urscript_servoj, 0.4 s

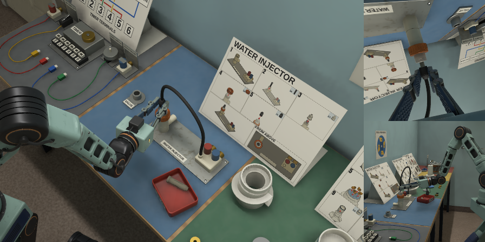R joints 67 38 16 127 -53 -60 8, 528 -322 155, 97 -9 -21, 9 100 2, 21. Torso joints 279. Base. Camera -175 -672 1149, 55 21 -81, 37 -93 0
servoj([1.1679, 0.6628, 0.2762, 2.2184, -0.9249, -1.0506, 0.1385])
rq_move(217)
set_torso([0.279])
set_base([0.000, 0.000, 0.0000])

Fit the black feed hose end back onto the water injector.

servoj([1.1602, 0.7131, 0.2666, 2.2088, -0.9146, -1.0735, 0.0994])
rq_move(254)
